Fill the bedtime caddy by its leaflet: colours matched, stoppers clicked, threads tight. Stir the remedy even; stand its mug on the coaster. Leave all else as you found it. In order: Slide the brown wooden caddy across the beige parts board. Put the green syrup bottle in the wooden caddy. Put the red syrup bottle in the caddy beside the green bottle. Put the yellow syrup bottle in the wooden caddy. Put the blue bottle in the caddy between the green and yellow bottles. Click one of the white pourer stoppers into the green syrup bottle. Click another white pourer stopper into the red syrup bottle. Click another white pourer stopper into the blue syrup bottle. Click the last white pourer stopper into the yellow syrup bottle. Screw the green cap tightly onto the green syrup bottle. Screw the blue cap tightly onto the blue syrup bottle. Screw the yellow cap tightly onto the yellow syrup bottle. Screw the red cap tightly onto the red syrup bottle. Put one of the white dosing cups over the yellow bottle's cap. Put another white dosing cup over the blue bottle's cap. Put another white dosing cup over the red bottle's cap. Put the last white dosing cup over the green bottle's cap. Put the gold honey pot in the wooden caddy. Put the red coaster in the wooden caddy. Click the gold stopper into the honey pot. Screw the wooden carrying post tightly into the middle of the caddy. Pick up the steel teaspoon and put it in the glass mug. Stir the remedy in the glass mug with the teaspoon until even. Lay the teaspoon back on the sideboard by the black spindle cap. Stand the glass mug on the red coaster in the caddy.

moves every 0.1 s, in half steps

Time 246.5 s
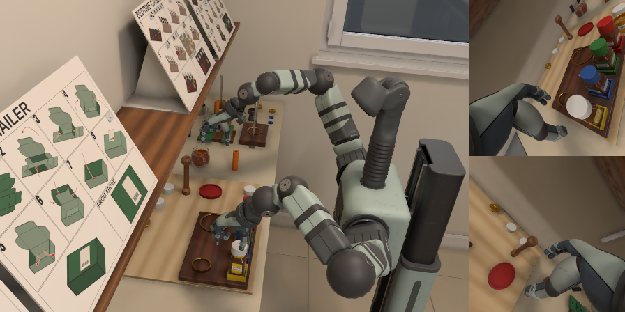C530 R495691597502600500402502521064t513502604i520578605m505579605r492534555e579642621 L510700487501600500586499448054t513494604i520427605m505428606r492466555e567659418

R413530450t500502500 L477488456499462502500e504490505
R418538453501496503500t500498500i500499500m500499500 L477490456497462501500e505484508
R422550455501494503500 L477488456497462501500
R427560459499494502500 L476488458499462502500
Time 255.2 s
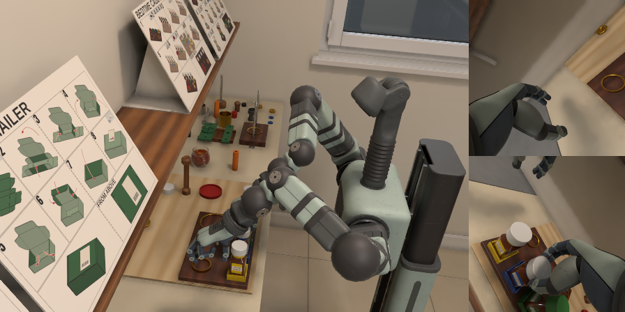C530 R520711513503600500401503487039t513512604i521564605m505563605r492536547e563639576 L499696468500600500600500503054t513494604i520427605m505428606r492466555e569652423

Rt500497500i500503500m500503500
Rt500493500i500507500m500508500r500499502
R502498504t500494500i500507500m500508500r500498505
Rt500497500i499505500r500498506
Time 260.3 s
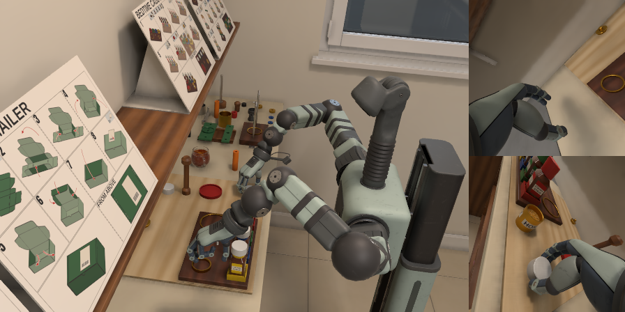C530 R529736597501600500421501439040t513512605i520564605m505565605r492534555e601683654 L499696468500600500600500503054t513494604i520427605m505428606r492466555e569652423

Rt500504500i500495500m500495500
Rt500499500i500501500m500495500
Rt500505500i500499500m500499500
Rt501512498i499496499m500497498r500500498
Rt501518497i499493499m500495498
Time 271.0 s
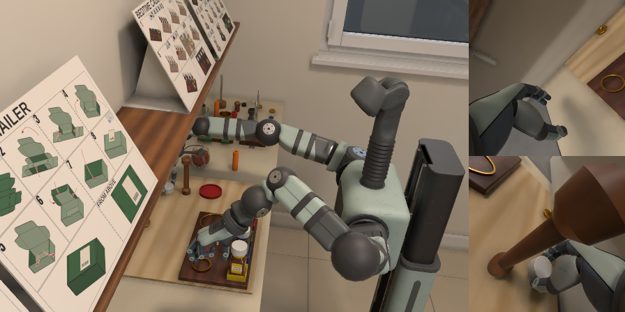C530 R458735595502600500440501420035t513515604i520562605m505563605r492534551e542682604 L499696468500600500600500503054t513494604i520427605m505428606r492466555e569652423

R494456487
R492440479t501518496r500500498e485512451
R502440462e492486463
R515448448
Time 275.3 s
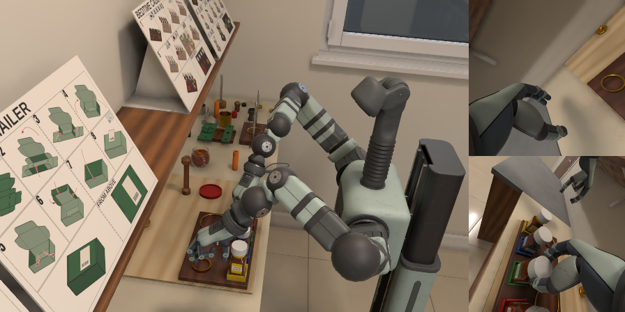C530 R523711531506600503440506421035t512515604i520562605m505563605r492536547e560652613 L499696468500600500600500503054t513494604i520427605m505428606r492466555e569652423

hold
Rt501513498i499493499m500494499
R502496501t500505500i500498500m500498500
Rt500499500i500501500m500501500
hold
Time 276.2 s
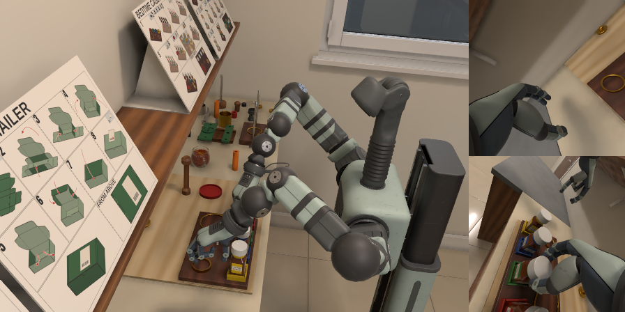C530 R523711531506600503440506420041t512512605i521565605m505566605r492536547e560652613 L499696468500600500600500503054t513494604i520427605m505428606r492466555e569652423

Ri500507500m500507500r500499504
Rr500498505
R502496504t501500500i499501500m500501500r500499505
R502486504t501498500i499503500m500503500r500499504
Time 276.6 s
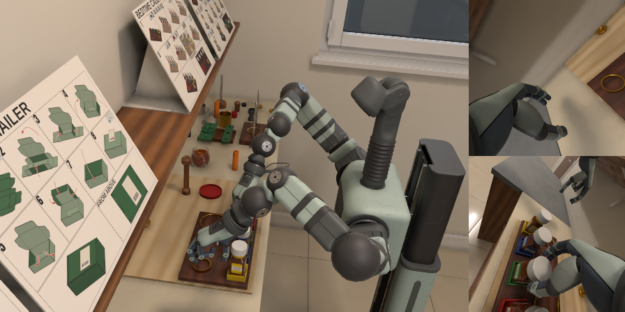C530 R523711532506600503440506420053t512506605i520572605m506572605r492534552e560652613 L499696468500600500600500503054t513494604i520427605m505428606r492466555e569652423

R501474505t500495500i500506500m500505500r500500503
R503462518499500502500t500495500m500505500
R507454535498500503500i500503500
R512462558497500505500e534504548
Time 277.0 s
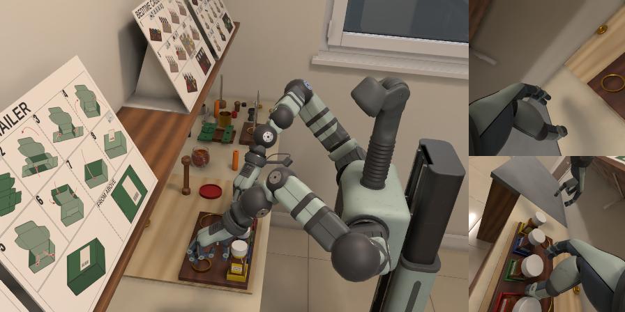C530 R523704535504600502440504420063t512502605i520577605m506577605r492534555e564650616 L499696467500600500600500503054t513494604i520427605m505428606r492466555e569652423

R514474581e540516566
R517486596498500503500e549526574
R517496604500500504500e557532576
R519514600e556540571
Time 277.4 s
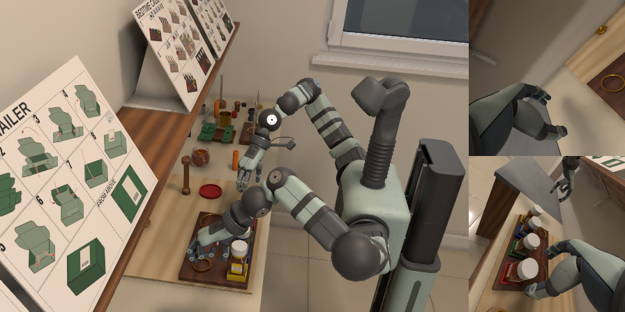C530 R527700557501600501439501420063t513501605i520578605m506577605r492534555e578657636 L499696468500600500600500503054t513494604i520427605m505428606r492466555e569652423

R519530588499500502500
R518554571
R515570549
R513576529
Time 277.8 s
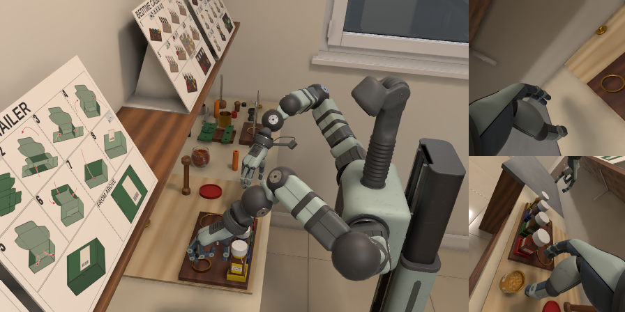C530 R530711570500600500439500420063t513501605i520578605m506577605r492534555e585666644 L499696468500600500600500503054t513494604i520427605m505428606r492466555e569652423

R511570513501500498500
R509550505
R505530503
R503514502
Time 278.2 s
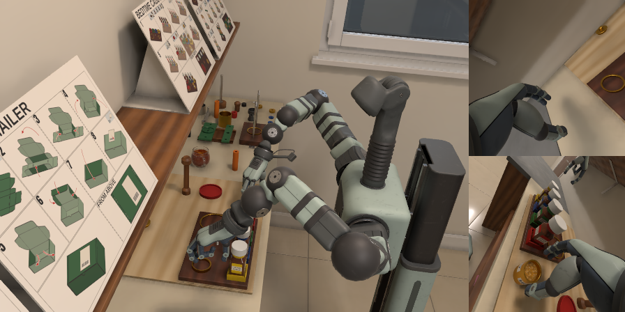C530 R531723572501600500439501420063t513501605i520578605m506577605r492534555e585671646 L499696468500600500600500503054t513494604i520427605m505428606r492466555e569652423

hold
hold
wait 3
R501508498
R499518497t500502500i500499500m500498500
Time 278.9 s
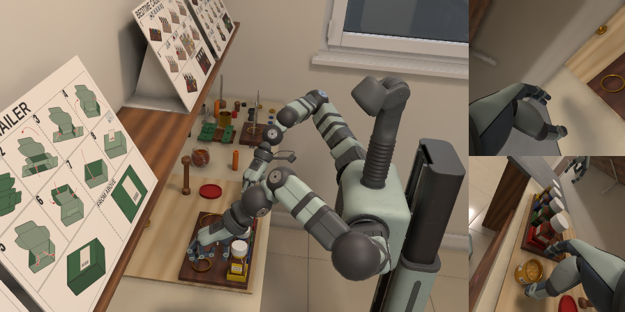C530 R531724572501600500439501420063t513501605i520578605m506577605r492534555e585671646 L499696468500600500600501503054t513494604i520427605m505428606r492466555e569652423

R499528497t500505500i500496500m500495500
R501532498502500501500i500496500
R503528499t500505500i500496500m500495500
R503518499t500504500i500495500m500495500
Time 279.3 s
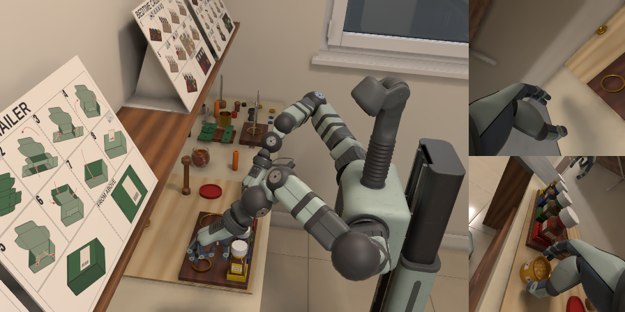C530 R531730572501600501440501420054t513506605i520573605m506572605r492534555e584673646 L499696468500600500600500503054t513494604i520427605m505428606r492466555e569652423

R502508501t500504500m500495500
Rt500504500i500495500m500495500
Rt500504500i500495500m500495500
Rt500504500i500495500m500495500
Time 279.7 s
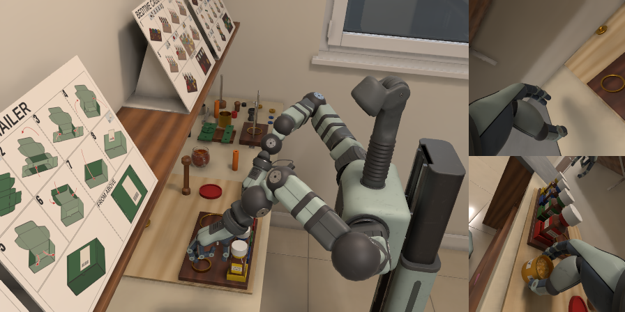C530 R531731572501600501440501420043t513511605i520567605m505566605r492534555e584674647 L499696468500600500600500503054t513494604i520427605m505428606r492466555e569652423

Rt500504500i500495500m500495500
Rt500499500i500495500m500499500
Rt500503500i500498500m500498500
Rt501512498i499496499m500495498r500500498
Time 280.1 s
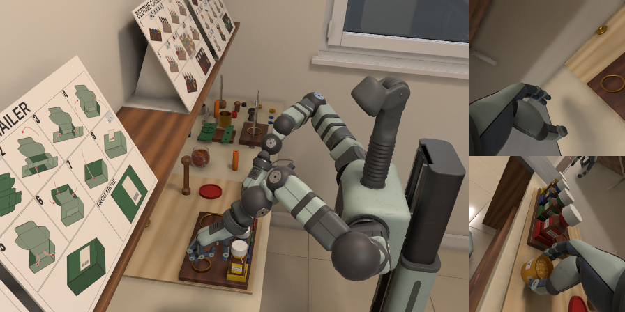C530 R531731572501600501440501420040t513511605i520564606m505564606r492534555e584674647 L499696468500600500600500503054t513494604i520427605m505428606r492466555e569652423

Rt501521496i499492498m500491497
Rt502523495i499490498m499490497r500500497
Rt501522495i499488498m499488497
Rr500500498
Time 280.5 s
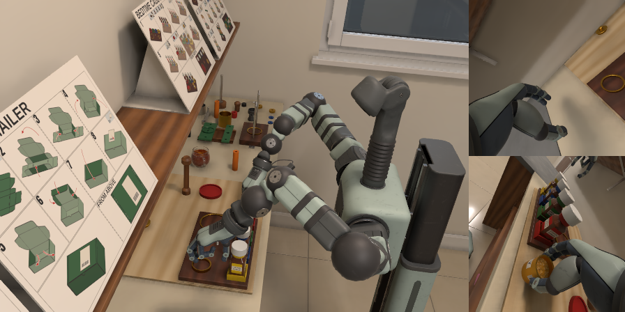C530 R531731572501600501440501420037t513513604i520563605m505563605r492534552e584674647 L499696468500600500600500503054t513494604i520427605m505428606r492466555e569652423

R501498498r500500498
Rt501522495r500500498
hold
Ri499489498r500500498
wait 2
R495488497r500501499
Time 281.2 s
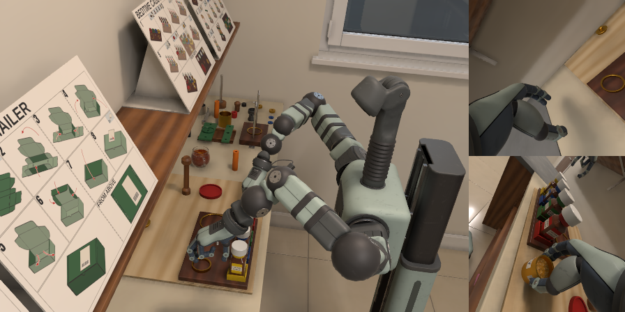C530 R531731572501600501440501420037t513513604i520563605m505563605r492534549e583674647 L499696468500600500600500503054t513494604i520427605m505428606r492466555e569652423

R486476492e485494491
R473466486
R461460479r500501499
R445456463
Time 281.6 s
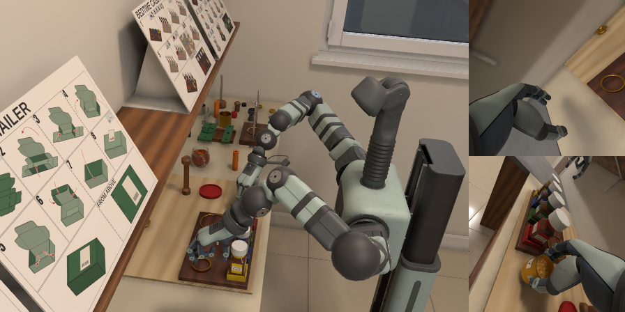C530 R525725569501600501440501420037t513513604i520563605m505563605r492535548e579670643 L499696468500600500600500503054t513494604i520427605m505428606r492466555e569652423

R434458447
R434470430
R442482418500500500500
R451492410
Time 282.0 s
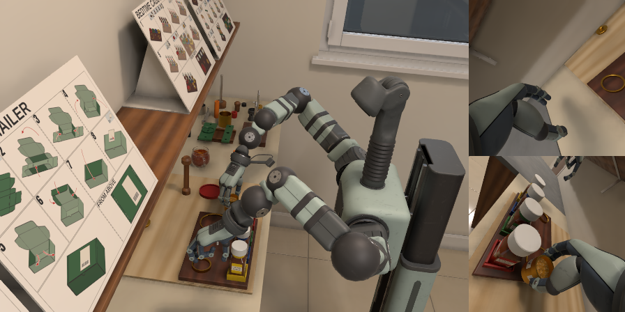C530 R511719555501600501440502420037t513513604i520563605m505563605r492536547e565663629 L499696468500600500600500503054t513494604i520427605m505428606r492466555e569652423

R460498404e435492417
R465502402
R471506401
R473506400
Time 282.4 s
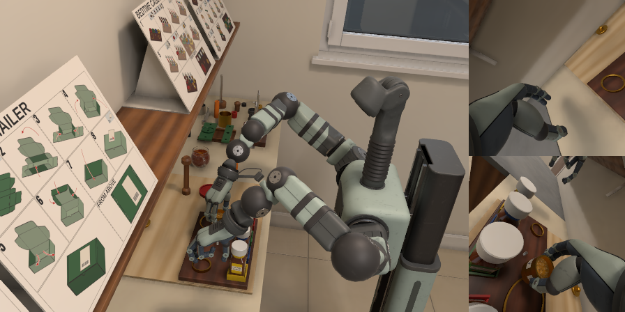C530 R502719533501600501440502420037t513513604i520563605m505563605r492536547e552661610 L499696468500600500600500503054t513494604i520427605m505428606r492466555e569652423

R472508399
R472508402
R475508406e473516405
R479508418
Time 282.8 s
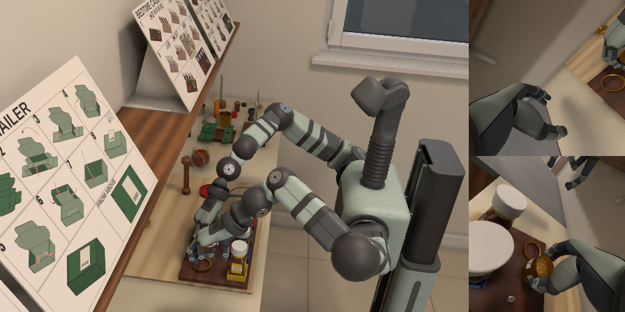C530 R496721511501600501440502420037t513513604i520563605m505563605r492536547e545662589 L499696467500600500600500503054t513494604i520427605m505428606r492466555e569652423

R483508434
R489504456
R495502474498500499500
R499500490
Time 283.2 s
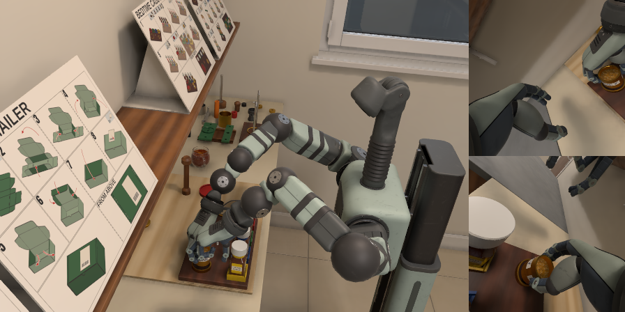C530 R493723500502600501440502420037t513513604i520563605m505563605r492536547e544664577 L499696467500600500600500503054t513494604i520427605m505428606r492466555e569652423

R501498498
hold
hold
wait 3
Rt500522495m501489497r500501499
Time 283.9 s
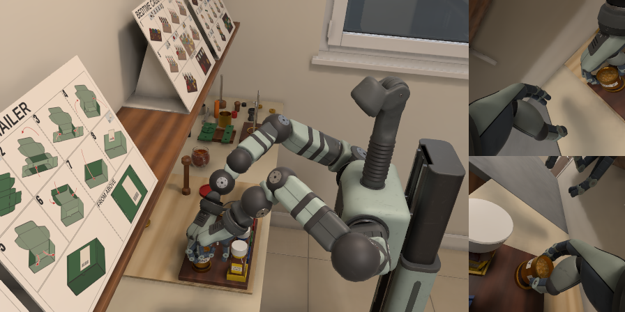C530 R493723500502600501440502420037t513513604i520563605m505563605r492536547e544664576 L499696468500600500600500503054t513494604i520427605m505428606r492466555e569652423

hold
R502498504
hold
R502498504
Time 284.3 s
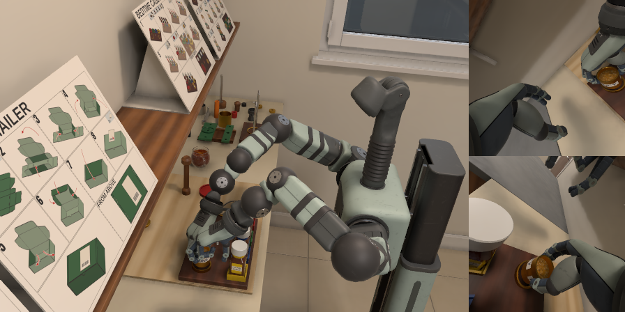C530 R493723500502600501440502420037t511513604i520563605m506563606r492537546e544664577 L499696468500600500600500503054t513494604i520427605m505428606r492466555e569652423

hold
hold
R502508504
R502518504501500503500
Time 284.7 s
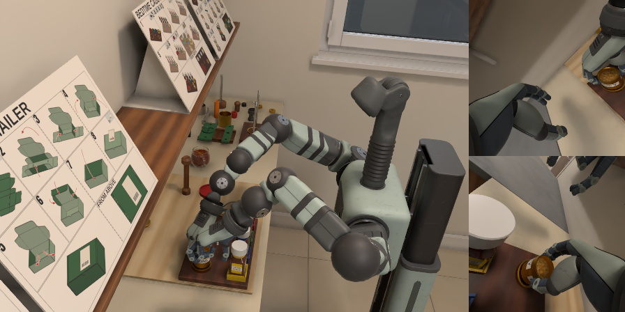C530 R493725500502600501440502420037t511513604i520563605m506563606r492537546e544664577 L499696467500600500600500503054t513494604i520427605m505428606r492466555e569652423

R502520504
R502518504t503522495
R503510502
R502502501
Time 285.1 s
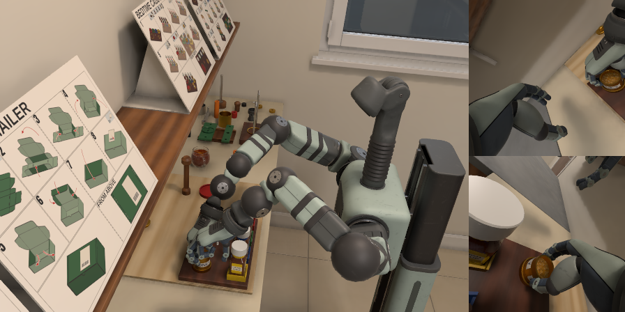C530 R493728501501600501439501420037t512513604i520563605m506563606r492537546e543666578 L499696468500600500600500503054t513494604i520427605m505428606r492466555e569652423

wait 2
Rt502517497i498491498m499491497
R502500501t501506499i499497499m500497499
R502498501t500499500i500501500m500501500
hold
Ri500501500m500501500
Rt500500499i500501500m500501500
Rt500498500i500503500m500503500
Rt500494500i500506500m500507500r500499503
